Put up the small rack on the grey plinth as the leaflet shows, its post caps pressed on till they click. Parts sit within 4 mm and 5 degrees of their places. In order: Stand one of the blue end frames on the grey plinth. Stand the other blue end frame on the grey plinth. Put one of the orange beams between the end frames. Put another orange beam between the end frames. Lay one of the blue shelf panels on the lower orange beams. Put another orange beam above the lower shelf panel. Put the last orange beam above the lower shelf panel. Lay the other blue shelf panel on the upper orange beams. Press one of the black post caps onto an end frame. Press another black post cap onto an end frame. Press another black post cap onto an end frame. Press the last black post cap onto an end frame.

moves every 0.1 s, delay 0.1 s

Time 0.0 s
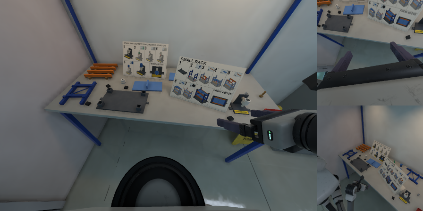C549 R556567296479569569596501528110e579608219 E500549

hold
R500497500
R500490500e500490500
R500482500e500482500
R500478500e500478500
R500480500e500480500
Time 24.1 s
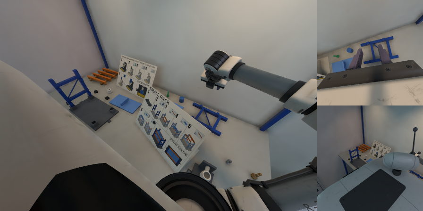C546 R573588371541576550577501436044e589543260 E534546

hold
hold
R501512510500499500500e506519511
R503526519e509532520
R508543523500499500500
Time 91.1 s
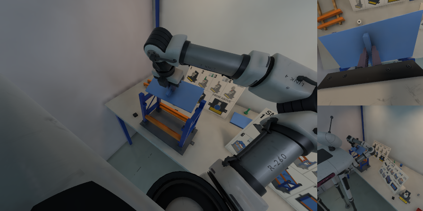C546 R512579351526590536580501440011e576540287 E532546

hold
hold
hold
hold
R500504501
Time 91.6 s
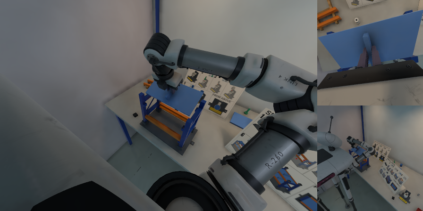C546 R512581351527590535579500439011e576540287 E532546

R500509501
R500515501
R499518500501500501500
R499522500
R500525500500500500500e504513505
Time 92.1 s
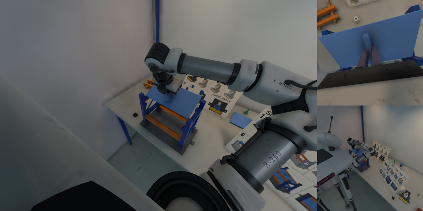C546 R512589351526590535579501438011e577543288 E532546

R500530500
R500534499
R500537499
R500537499
R499535500499500501500
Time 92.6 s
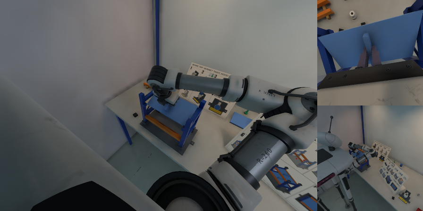C546 R512606351527590535579501439011e579549291 E532546

R500531500497500503500
R500524501493500506500
R501517501489500509500
R501514502487500510500
R502513502487500510500
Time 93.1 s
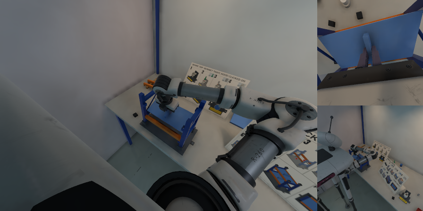C546 R512620352516596521579501438011e581560293 E532546

R502513502487500510500
R501512501488500510500
R501512501490500508500
R501512501493500506500
R500513501496500503500
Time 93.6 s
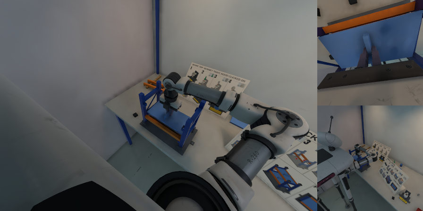C546 R513626353502600503579500438011e583568293 E532546

R500515500
R500514500
R500513500
R500508500
hold
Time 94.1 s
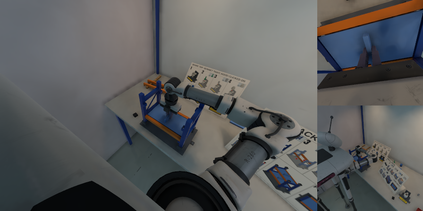C546 R513634353500600500579500438011e583573294 E532546

hold
hold
hold
R500501500500500500523
hold
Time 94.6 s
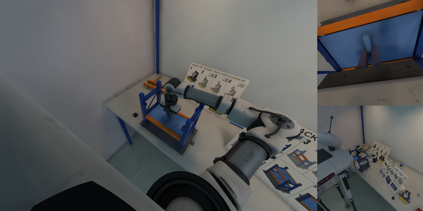C546 R513634353500600500579500438011e583573294 E532546

hold
hold
hold
hold
hold
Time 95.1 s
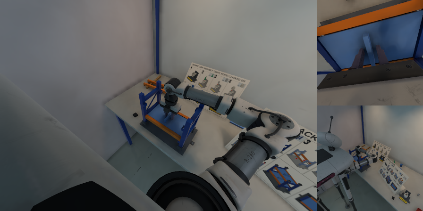C546 R513634353500600500579500438034e583573294 E532546

hold
R500484500
R500469502500502500508e499487499
R500462511500510500500e495483504
R500465522500519500500e490484511
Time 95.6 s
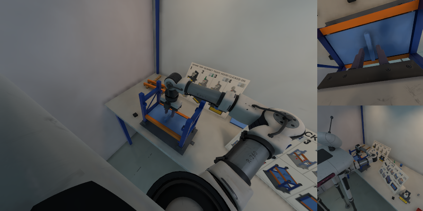C546 R513624355500600501575501434034e582568294 E532546

R499473534500529500500
R500482541499536500500
R500486544499539500500
R500486544500539500500
R500487544501539500500
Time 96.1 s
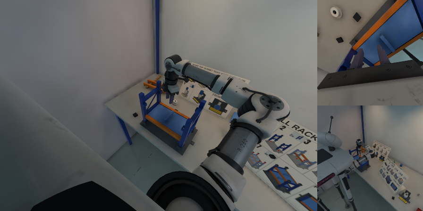C546 R513613375499600499523500403042e572561305 E532546

R500486544501539499500
R500487544500538499500
R500487542500537500500
R500489536501531500500
R500492528501524499500
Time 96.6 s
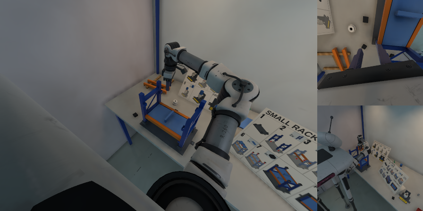C546 R513607395499600499463499407042e559557315 E532546

R500496516501513499500
R500499505501505500500
hold
hold
hold
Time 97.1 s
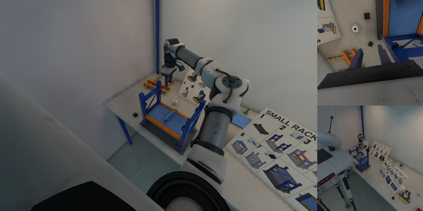C546 R512605400499600500447500415042e553556319 E532546

R500500501
B501502500
B504506500
B509513500
B514520500
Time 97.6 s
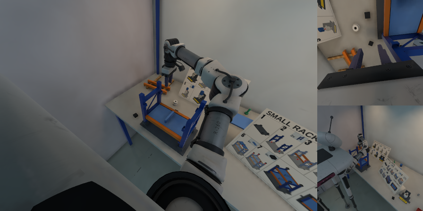C546 R512605400499600501448500415042e553557319 E532546

B519526500
B522531500
B525535500
B528539500
B530541500
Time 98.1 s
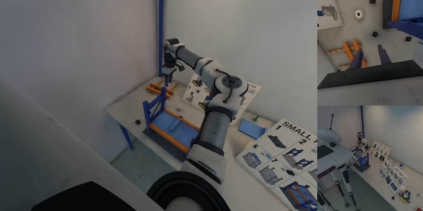C546 R512605400499600501448500415042e553557319 E532546

B530543500
B530542500
B529541500
B527539500
B525535500
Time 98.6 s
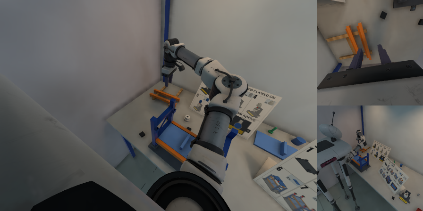C546 R512605400499600501448500415042e553556319 E532546

B522531500
B518525500
B514519500
B509513500
hold
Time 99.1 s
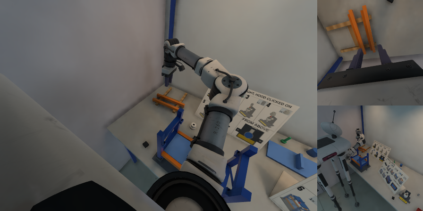C546 R512605400499600500448500415042e553556319 E532546

hold
hold
hold
hold
hold
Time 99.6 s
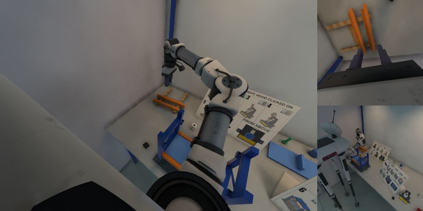C546 R512605400499600501448500415042e553556319 E532546

hold
R499513499
R498527499
R499540499
R499546499
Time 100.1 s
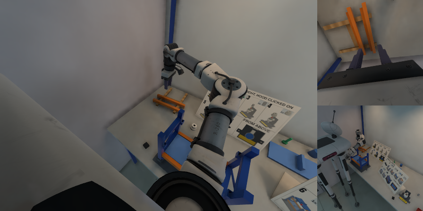C546 R512615400499600501448500415042e555561319 E532546

R499548499
R499545500
R500536500
R500526500
R500513500
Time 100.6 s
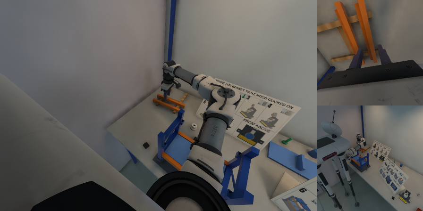C546 R512635400499600500448500415042e556570320 E532546

hold
R500500500
hold
hold
hold
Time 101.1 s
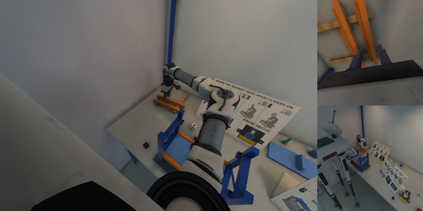C546 R512636400499600501448500415042e556571320 E532546

hold
hold
R500499499
hold
hold
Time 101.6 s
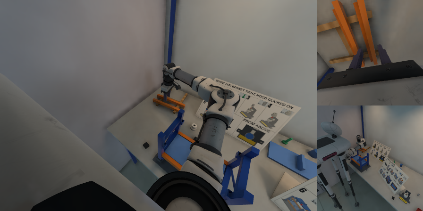C546 R512636400499600501448500415042e556571320 E532546

hold
R500516500
R500530500
R500536500
R500531500
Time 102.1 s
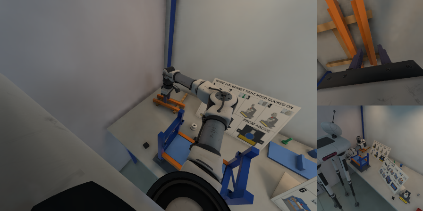C546 R512646400499600500448500415042e556575320 E532546

R500527500
R500523500
R500515500500500499500
hold
hold
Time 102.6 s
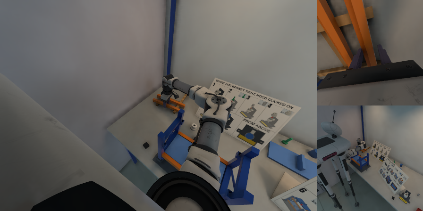C546 R512655400500600500448500415042e556580321 E532546

R500500500500500500460
R500500500500500500460
R500500500500500500460
hold
hold
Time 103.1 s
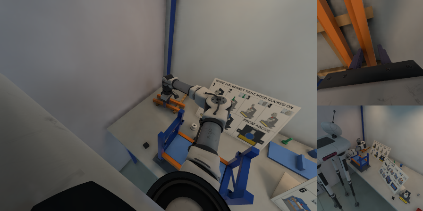C546 R512655400500600501448501415028e556580321 E532546

R500500500500500500472
hold
hold
hold
hold
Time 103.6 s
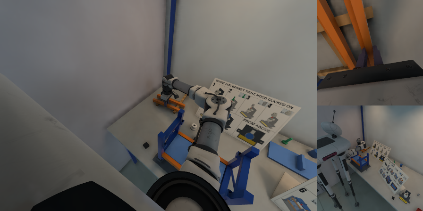C546 R512655400500600500448501415017e556580321 E532546

R501485500
R501468500500499500500
R501454500500495500500
R501450499500489500500
R501444497500478500500
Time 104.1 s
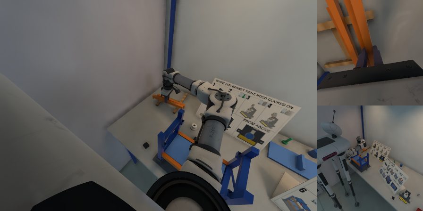C546 R512639400500600501454501411017e557572320 E532546

R502441495500469500500
R504440492500463500500
R505442489499462500500
R506445486499461500500
R507448483500461500500e508482489
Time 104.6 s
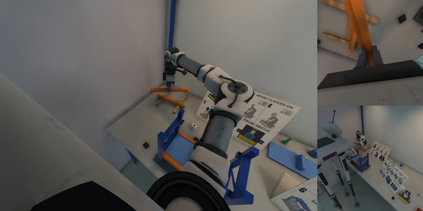C546 R514612396500600500509500400017e558560317 E532546

R509451480500461500500
R511455476500462500500
R512459471500462500500
R514463467500462500500
R516468461499461500500
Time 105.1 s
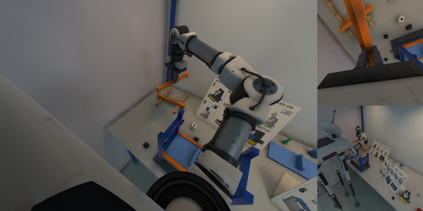C546 R520586381500600501576501435017e567550305 E532546

R518474456499461500500
R521480449500462500500
R523485443500462500500e531496453
R525492439499464500500e530497447
R525497438499466500500e527496441
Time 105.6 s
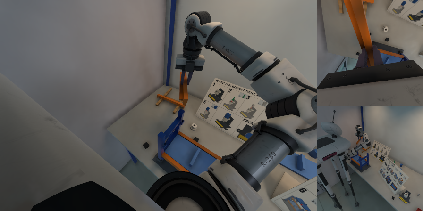C546 R532576354500600502600500499017e582548284 E532546

R525500437499467500500e524498437
R525500437499467500500e520500435
R526500437499467500500e516503431
R526501438499467500500e510503429
R523502442499467500500e502499429
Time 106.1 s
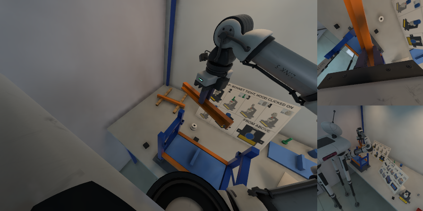C546 R545576322500600502583499556017e592548249 E532546

R519505450499470500500e496498435
R512514468499480501500e494498453
R506521486499490501500e498504475
R502517497
R501507500500499500500
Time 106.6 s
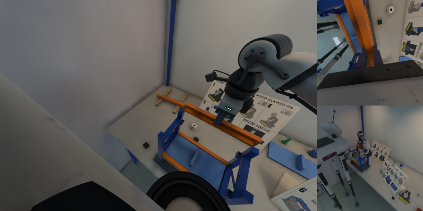C546 R551583308500600501561499579017e591549229 E532546

hold
hold
hold
hold
R500503499
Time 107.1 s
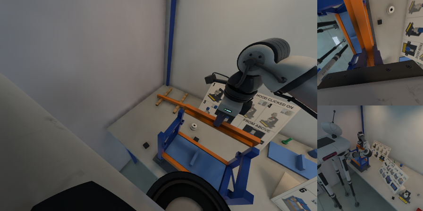C546 R551583308500600501561499579017e591549229 E532546

R501507498
R502509499
R501509500
R500513500
R500518500
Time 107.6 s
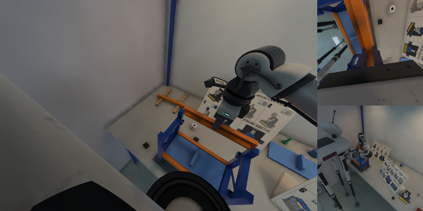C546 R552588307500600501561499579017e592552228 E532546

R500525500
R500529500
R500526500
R500518500
R500512500
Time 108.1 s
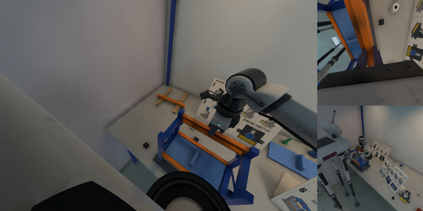C546 R552600307500600501561499579017e593557227 E532546

R500511500
R499512500
R499512500
R500507500
hold
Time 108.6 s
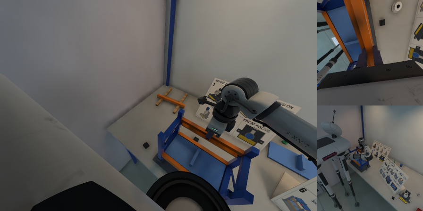C546 R552606308500600501561499579017e594560227 E532546

hold
hold
hold
R500501500500500500517
hold
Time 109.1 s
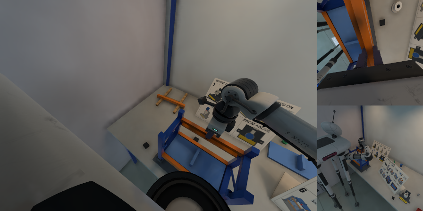C546 R552606308500600501561499579017e594560227 E532546

hold
hold
hold
hold
hold
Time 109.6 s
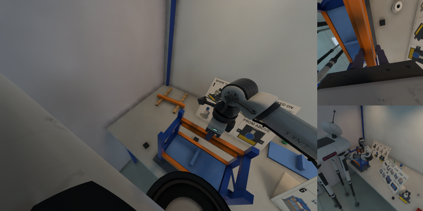C546 R552606308500600501561499579034e594560227 E532546

hold
hold
hold
R500488500
R500475500500500500508
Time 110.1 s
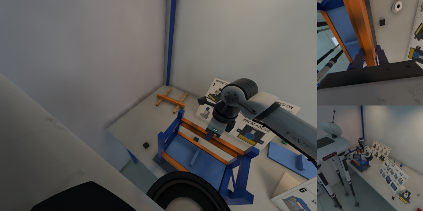C546 R552605307500600501561499579034e594560227 E532546

R500465500
R500460500
R499458501
R499460501
R499468501
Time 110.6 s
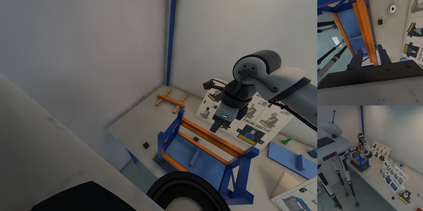C546 R552586308500600501561499579042e592552228 E532546

R500478500
R500489500
R500496500
hold
hold
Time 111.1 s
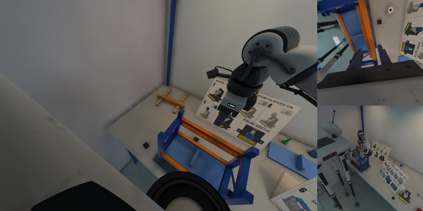C546 R551578308500600501561499579042e590547230 E532546

hold
R499501503500499501500
R497503511500498505500e501500508
R493506523501497509500e503502516
R489508536502495513500e505504525
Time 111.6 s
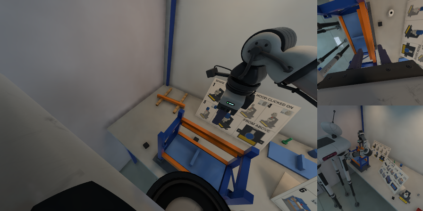C546 R550579311495600501560502580042e591547231 E532546

R485512548503494517500e506507534
R482516559504494520500e506511541
R480520568506495522500e504513547
R479526575507496522500e501514552
R479532580507498520500e497514556
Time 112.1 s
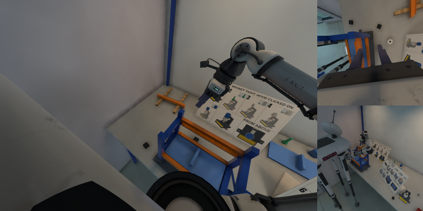C546 R540588343459591505547516587042e593553256 E532546

R480539583508501517500e493516557
R483546583509503513500e489516556
R486551579509504509500e485516554
R490553573509504505500e482515550
R494553566509505501500e480513545
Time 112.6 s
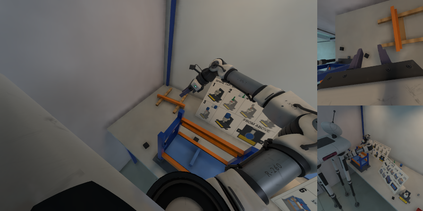C546 R531612384441579517546515587042e586561285 E532546

R497548557509505498500e480510538
R499542547508504496500e481510532
R501534536507503496500e484507524
R502525526506503496500e488504517
R502515516504502497500e492501510
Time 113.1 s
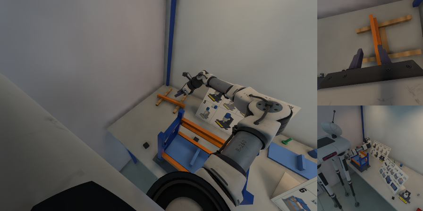C546 R530632406446579530551502586042e577566301 E532546

R501506507
R501501502
hold
hold
R494510504
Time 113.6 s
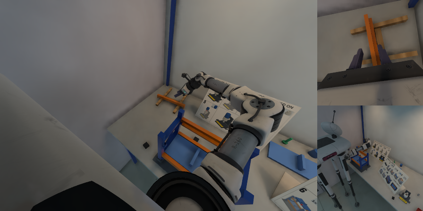C546 R531634408447579532552500585042e576566302 E532546

R488518507
R489515506
hold
R500500500
hold
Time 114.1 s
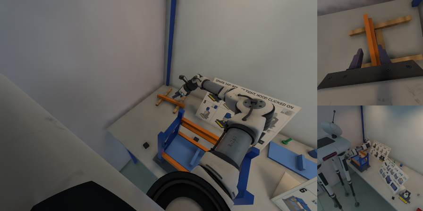C546 R527639410447579532552500585042e574569305 E532546

hold
hold
R492510505
R485521510
R482527511
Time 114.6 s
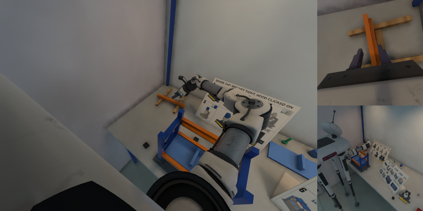C546 R524643412447579532552501585042e572572308 E532546

R485525510
R486521509
R488517508
R493511505
hold
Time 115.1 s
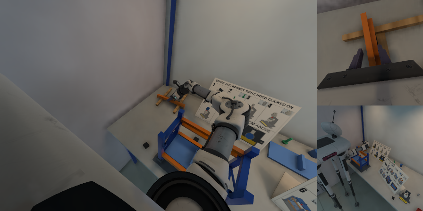C546 R518653416447579531552501585042e567579313 E532546

R500500500
R500499500500500500460
R500500500500500500460
R500500500500500500460
R500500500500500500460
